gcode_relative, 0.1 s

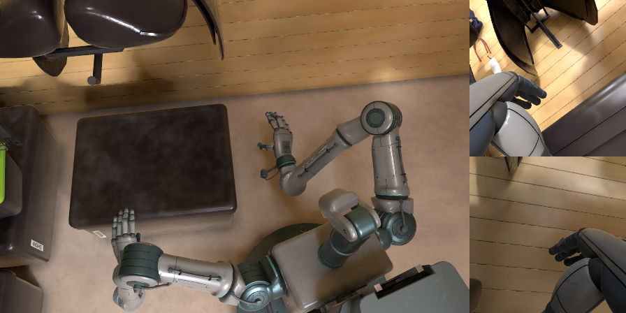R 542 -48 324, 84 19 -50, 52 -49 69, 93, tips 15 -10 122, 21 104 119, 4 105 123, -13 106 120, -28 101 99. L 412 472 278, 85 -25 -46, -45 13 -89, 93, tips 15 9 122, 21 -103 119, 4 -105 124, -13 -106 119, -28 -101 99. Camera -65 269 1530, 41 -14 -90, -38 -92 -3

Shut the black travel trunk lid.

T2 G91 G1 X-11.9 Y3.3 Z13.7
